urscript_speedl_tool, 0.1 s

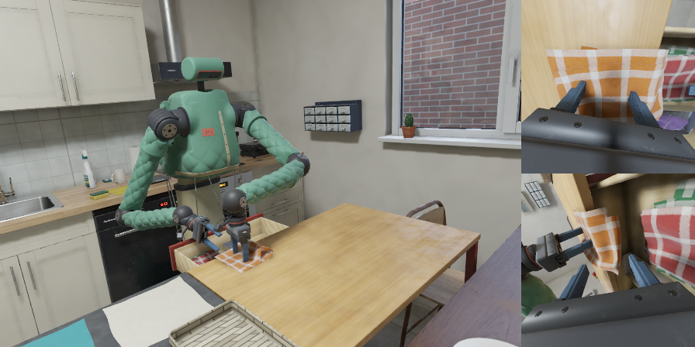R -225 561 1248, 74 41 -53, -26 91 33, 73. L -122 561 1119, 0 100 0, -49 0 87, 76. Base. Camera 707, -2 23 97, 100 8 0

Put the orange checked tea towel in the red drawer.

speedl(in_tool([0.000, 0.000, 0.000, 0.00, 0.00, 0.00]), a=5) # right
rq_move(86) # right
speedl(in_tool([0.000, 0.000, 0.000, 0.00, 0.00, 0.00]), a=5) # left
rq_move(79) # left
set_base([0.000, 0.000, 0.00])
